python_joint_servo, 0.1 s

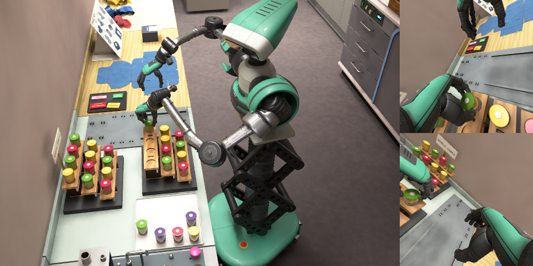R joints 90 86 -79 130 -112 70 -132, 439 -293 253, 0 0 -100, 100 -1 0, 69, tips 15 4 124, 21 89 126, 4 89 125, -13 89 122, -28 89 109. L joints 60 12 -56 95 46 -78 14, 483 -105 189, 0 -1 -100, -64 77 -1, 37, tips 15 -20 124, 24 -72 126, 6 -73 125, -10 -43 56, -22 -42 51. Torso joints 298. Base. Camera 564 1362 1297, -16 -76 -63, -97 23 -2
right.servo_j([1.578, 1.509, -1.381, 2.267, -1.957, 1.215, -2.303])
right.gripper.move(0.069)
right.move_thumb(0.015, 0.004, 0.124)
right.move_index(0.021, 0.089, 0.126)
right.move_middle(0.004, 0.089, 0.125)
right.move_ring(-0.013, 0.089, 0.122)
right.move_little(-0.028, 0.089, 0.109)
left.servo_j([1.043, 0.201, -0.977, 1.665, 0.807, -1.366, 0.249])
left.gripper.move(0.037)
left.move_thumb(0.015, -0.020, 0.124)
left.move_index(0.024, -0.072, 0.126)
left.move_middle(0.006, -0.073, 0.125)
left.move_ring(-0.010, -0.043, 0.056)
left.move_little(-0.022, -0.042, 0.051)
torso.move(0.298)
base.move(0.000, 0.000, 0.000)

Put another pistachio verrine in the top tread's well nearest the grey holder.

right.gripper.move(0.070)
right.move_middle(0.004, 0.088, 0.125)
right.move_little(-0.028, 0.091, 0.109)
left.servo_j([1.043, 0.200, -0.978, 1.663, 0.807, -1.366, 0.249])
left.gripper.move(0.024)
left.move_thumb(0.015, -0.019, 0.124)
left.move_index(0.024, -0.073, 0.126)
left.move_middle(0.005, -0.073, 0.125)
left.move_little(-0.021, -0.042, 0.052)
